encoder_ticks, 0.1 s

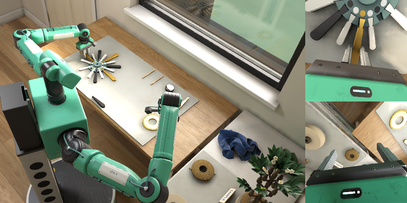R joints 118 57 -88 112 -66 106 -108, 477 -280 1111, 1 0 -100, 22 98 1, 110. L joints 100 108 -107 104 85 -83 108, 332 680 814, 0 0 -100, -93 -37 0, 20. Torso joints 533. Base. Camera 12 -1039 2317, 29 59 -75, 92 -38 6
3391,2696,1043,3325,1297,3259,817,110,3184,3282,829,3232,3015,1105,3280,20,533,0,0,2048

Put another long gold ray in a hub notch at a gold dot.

3391,2697,1043,3325,1297,3259,817,110,3180,3281,823,3231,3013,1116,3280,11,533,0,0,2048
